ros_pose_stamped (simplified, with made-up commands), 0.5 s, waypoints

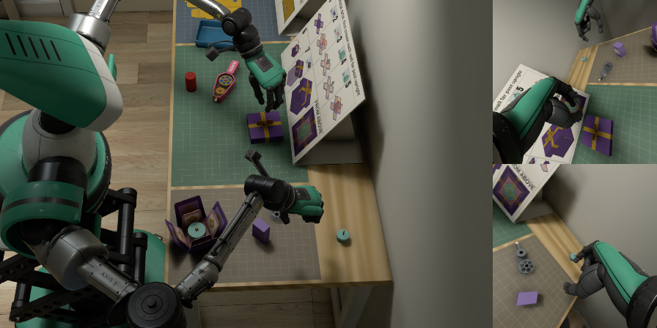R 580 -110 931, 0 1 -100, 94 34 0, 32, tips 15 15 124, 15 79 125, 6 44 74, -10 40 66, -21 39 60. L 523 207 963, 7 -7 -100, -64 76 -9, 14, tips 15 -32 124, 23 -62 126, 6 -61 125, -10 -40 66, -21 -39 60. Base. Camera 405 -833 2154, 4 58 -81, 100 -5 1
right_pose: {position: {x: 0.5797, y: -0.1096, z: 0.9308}, orientation: {x: -0.575, y: -0.818, z: -0.001, w: 0.004}}
right_gripper: {position: 0.0316}
right_thumb: {thumb_x: 0.0152, thumb_y: 0.0145, thumb_z: 0.1242}
right_index: {index_x: 0.0149, index_y: 0.0786, index_z: 0.1253}
right_middle: {middle_x: 0.0063, middle_y: 0.0437, middle_z: 0.0739}
right_ring: {ring_x: -0.0098, ring_y: 0.0403, ring_z: 0.0661}
right_little: {little_x: -0.0210, little_y: 0.0391, little_z: 0.0598}
left_pose: {position: {x: 0.5227, y: 0.2069, z: 0.9630}, orientation: {x: -0.344, y: 0.938, z: -0.043, w: 0.019}}
left_gripper: {position: 0.0141}
left_thumb: {thumb_x: 0.0146, thumb_y: -0.0322, thumb_z: 0.1239}
left_index: {index_x: 0.0230, index_y: -0.0617, index_z: 0.1258}
left_middle: {middle_x: 0.0060, middle_y: -0.0609, middle_z: 0.1251}
left_ring: {ring_x: -0.0097, ring_y: -0.0398, ring_z: 0.0658}
left_little: {little_x: -0.0211, little_y: -0.0389, little_z: 0.0597}
base: {forward: 0.0000, left: 0.0000, turn_left: 0.000}

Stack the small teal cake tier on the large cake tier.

right_pose: {position: {x: 0.6360, y: -0.1054, z: 0.9254}, orientation: {x: -0.575, y: -0.818, z: -0.001, w: 0.004}}
right_gripper: {position: 0.0218}
right_thumb: {thumb_x: 0.0153, thumb_y: 0.0227, thumb_z: 0.1232}
right_index: {index_x: 0.0159, index_y: 0.0705, index_z: 0.1243}
right_middle: {middle_x: 0.0063, middle_y: 0.0437, middle_z: 0.0719}
right_ring: {ring_x: -0.0098, ring_y: 0.0403, ring_z: 0.0641}
right_little: {little_x: -0.0210, little_y: 0.0391, little_z: 0.0578}
left_pose: {position: {x: 0.5235, y: 0.2071, z: 0.9623}, orientation: {x: -0.344, y: 0.938, z: -0.043, w: 0.019}}
left_gripper: {position: 0.0142}
left_thumb: {thumb_x: 0.0146, thumb_y: -0.0324, thumb_z: 0.1240}
left_ring: {ring_x: -0.0098, ring_y: -0.0398, ring_z: 0.0657}
left_little: {little_x: -0.0209, little_y: -0.0388, little_z: 0.0598}
base: {forward: -0.0001, left: 0.0000, turn_left: 0.000}
